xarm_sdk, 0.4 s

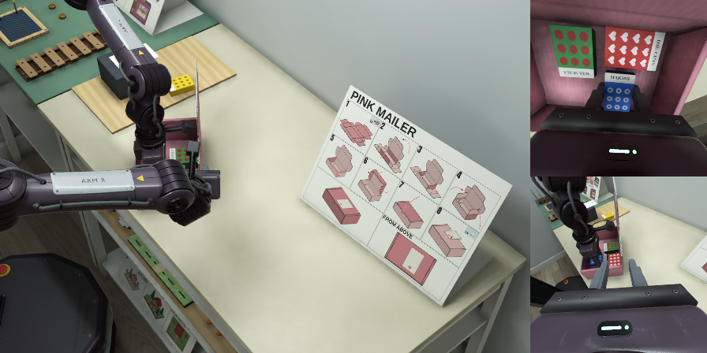R 573 -155 1008, 2 87 -50, 100 -4 -3, 36. L 482 10 826, 7 0 -100, 1 -100 0, 48. Base. Camera 649 -1207 2090, 5 69 -73, 100 -7 0
right.set_servo_cartesian([573.3, -154.7, 1008.1, -176.5, -60.2, 84.7])
right.set_gripper_position(279)
left.set_servo_cartesian([481.6, 10.2, 826.0, 179.9, -3.7, 0.8])
left.set_gripper_position(372)
base.move(0.0, 0.0, 0.0)

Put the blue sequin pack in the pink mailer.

right.set_servo_cartesian([573.1, -154.8, 1008.2, -176.4, -60.2, 84.7])
left.set_servo_cartesian([481.7, 10.2, 818.2, 180.0, -4.0, 0.7])
left.set_gripper_position(457)
base.move(0.1, -0.1, 0.0)
